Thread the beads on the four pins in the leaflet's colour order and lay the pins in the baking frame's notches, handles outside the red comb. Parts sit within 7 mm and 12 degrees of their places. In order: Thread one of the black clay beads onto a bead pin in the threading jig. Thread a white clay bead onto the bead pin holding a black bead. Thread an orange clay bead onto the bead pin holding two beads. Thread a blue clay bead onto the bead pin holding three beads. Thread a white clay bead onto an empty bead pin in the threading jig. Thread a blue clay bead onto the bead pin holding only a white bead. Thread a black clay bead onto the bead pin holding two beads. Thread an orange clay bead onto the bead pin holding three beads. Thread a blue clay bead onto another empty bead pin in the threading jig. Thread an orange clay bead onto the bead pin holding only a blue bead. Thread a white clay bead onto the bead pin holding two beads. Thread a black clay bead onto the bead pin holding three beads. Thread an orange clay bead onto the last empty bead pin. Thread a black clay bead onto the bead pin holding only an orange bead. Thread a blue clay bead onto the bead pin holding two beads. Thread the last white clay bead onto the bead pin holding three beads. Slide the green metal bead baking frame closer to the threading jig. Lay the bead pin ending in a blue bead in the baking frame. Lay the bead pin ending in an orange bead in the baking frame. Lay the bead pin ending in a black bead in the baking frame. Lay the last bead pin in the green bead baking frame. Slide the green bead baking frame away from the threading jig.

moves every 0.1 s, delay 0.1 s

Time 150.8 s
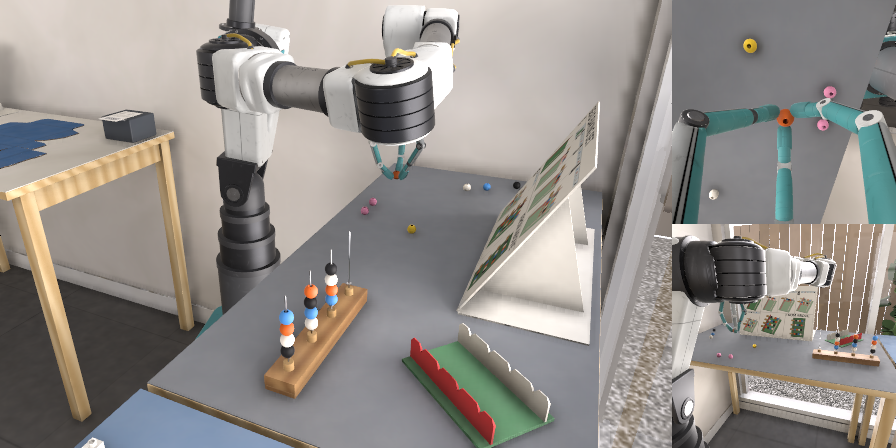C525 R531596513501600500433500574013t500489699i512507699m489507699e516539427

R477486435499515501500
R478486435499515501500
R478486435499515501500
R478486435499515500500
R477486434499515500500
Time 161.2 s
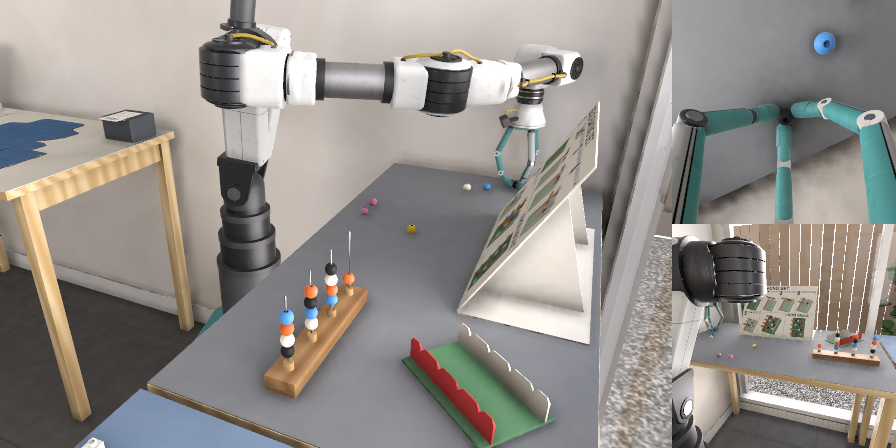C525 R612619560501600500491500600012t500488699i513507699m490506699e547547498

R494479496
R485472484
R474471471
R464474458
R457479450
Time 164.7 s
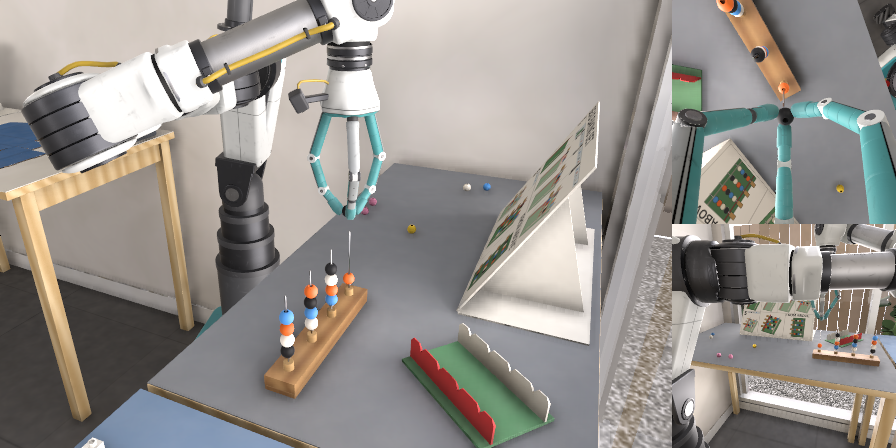C525 R504580431500600500491500600013t500488699i513507699m490506699e426540405

hold
R501504501
R501509501
R502514501
R501517502
R500518502
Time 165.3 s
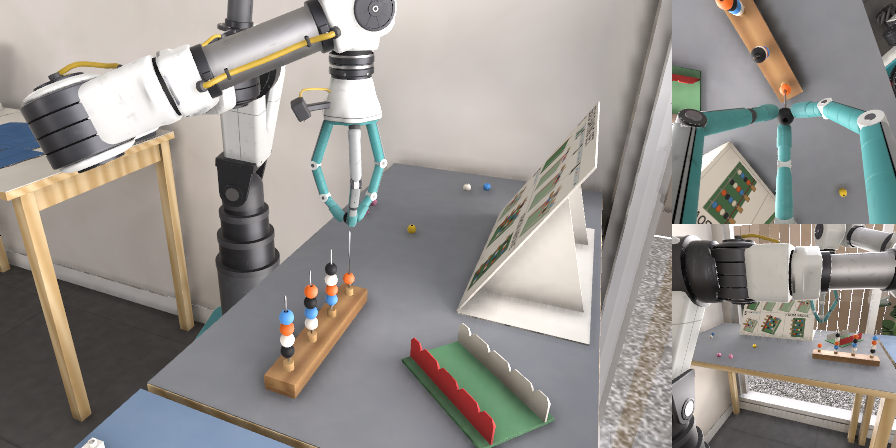C525 R505583430500600500491500600013t500488699i513507699m490506699e425540405

R500519502
R500524501
R499531501
R499535501i488495496m508495497
R499535501
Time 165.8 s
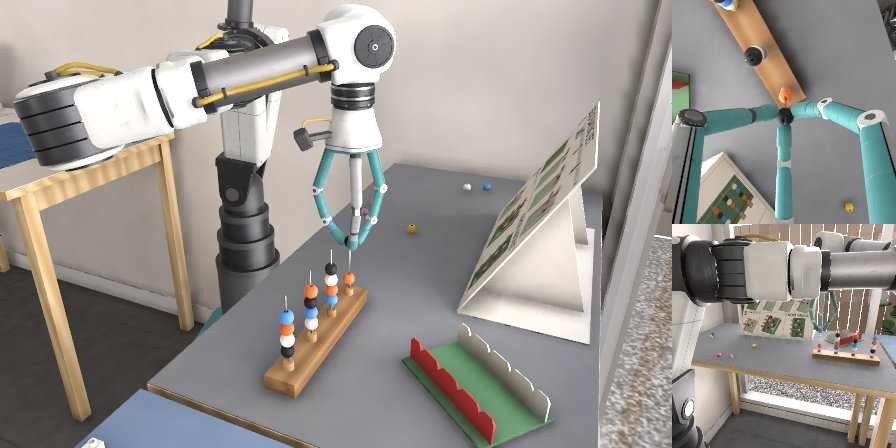C525 R505594430500600500491500600013t500488699i513507699m490506699e422540406

R499528502
R499520502
R499511501
Ri489493496m509496497
hold
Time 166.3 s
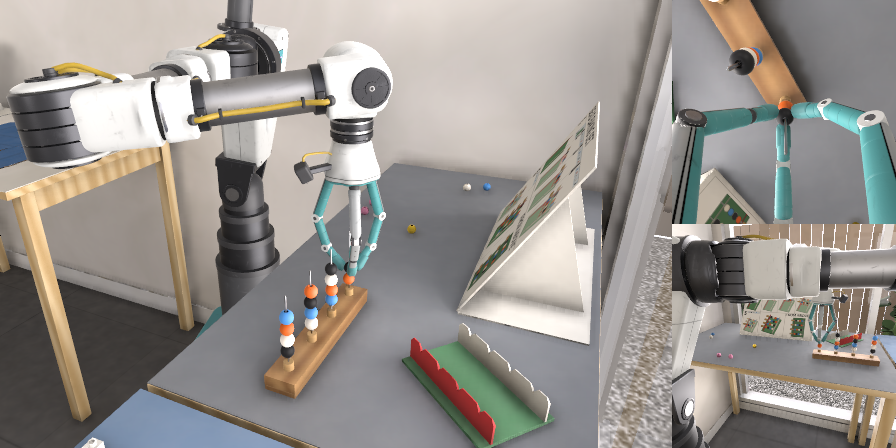C525 R505604431500600500491500600013t500487699i512508699m489505699e420539407

hold
hold
R500497502t500503500i494497498m505498499
R500495502t500501500i499500500m500500501
R500490502t500499500i501501500m499500500
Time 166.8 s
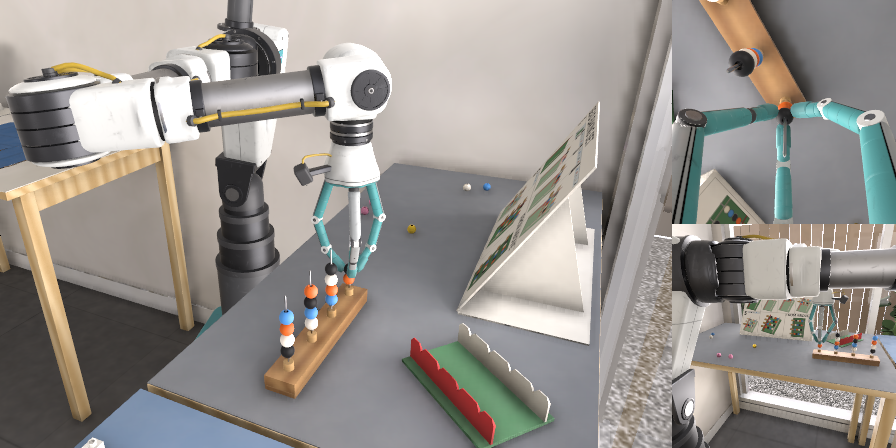C525 R505604430500600500491500600014t500487699i512507699m489506700e420539407

R499483501t500498499i502501500m499501499
R499469501t500498500m499501499e504503499
R500456502t500497500i502501500m498501500e509504497
R505446509t500496500i503502500m495503500
R511447519t500496500
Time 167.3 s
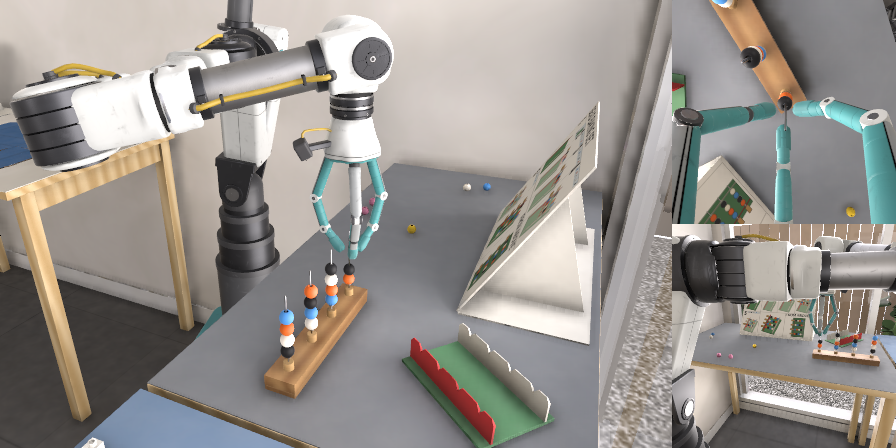C525 R506593431501600500491500600020t500483699i515509699m486507700e421540406

R521464534
R530484547m499501500
R536500555500500501500
R538507558
R539510559
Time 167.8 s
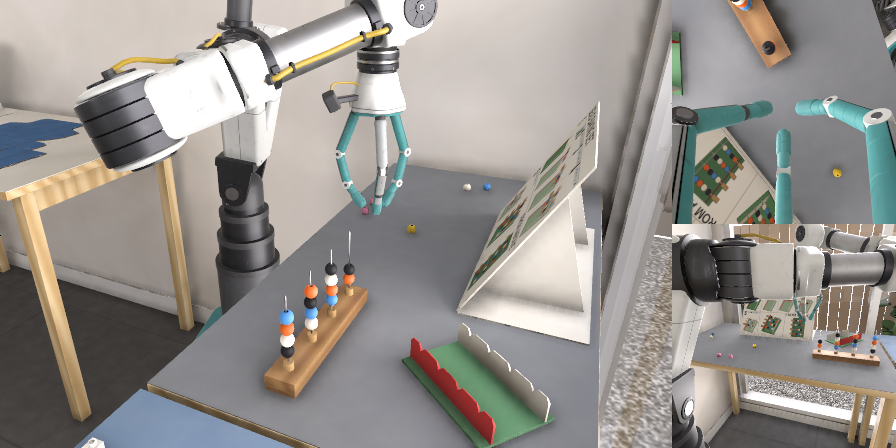C525 R516583446500600500491500600027t500480699i517510699m483510699e442538402

R538511559
R538511559
R538511559
R538511559
R539511559e568501524
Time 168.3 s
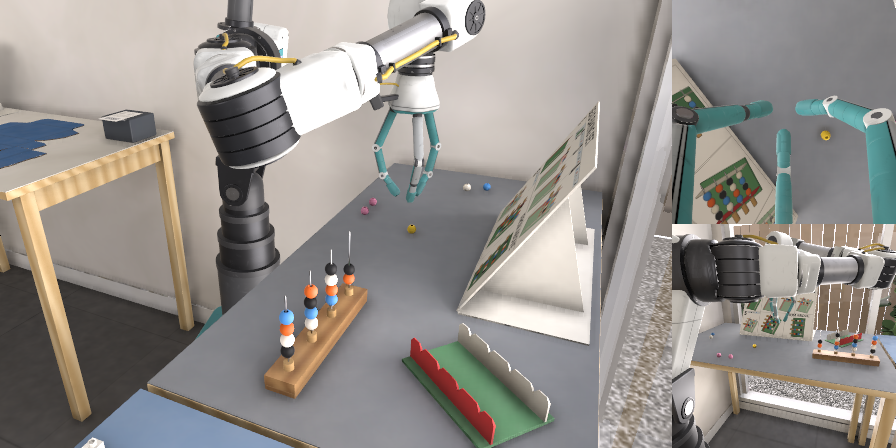C525 R533588470499600500491500600027t500480699i517510699m483510699e475538405

R539511559
R539510558
R538510559
R537510559
R538511559
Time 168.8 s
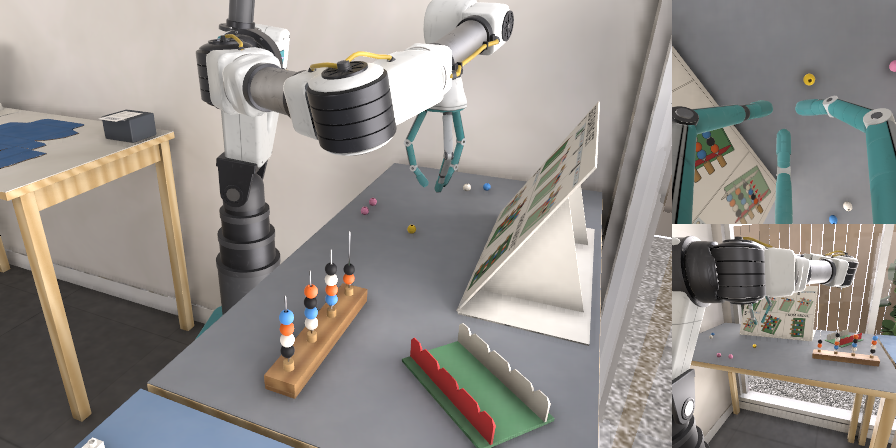C525 R550593494499600500491500600027t500480699i517510699m483510699e504538418

R538511559
R538511558
R538511558e541502548
R538511558e538501550
R539511558
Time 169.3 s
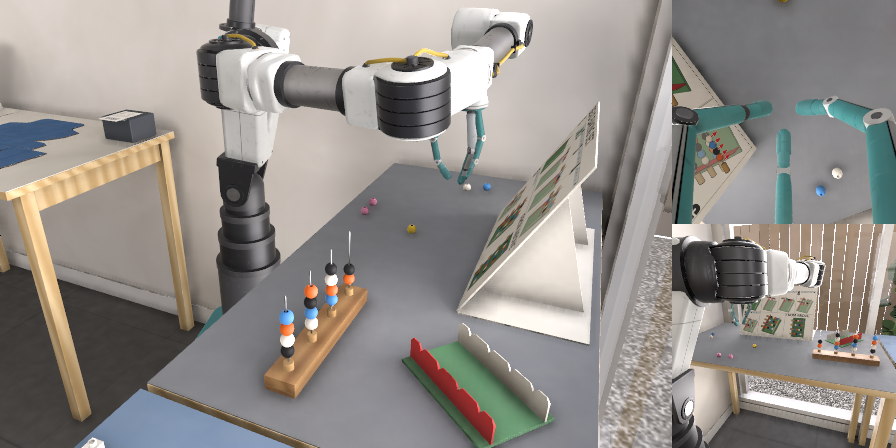C525 R566598518499600500491500600027t500480699i517510699m483510699e526540438

R538511559
R538511558
R538511558
R538511558
R535514554
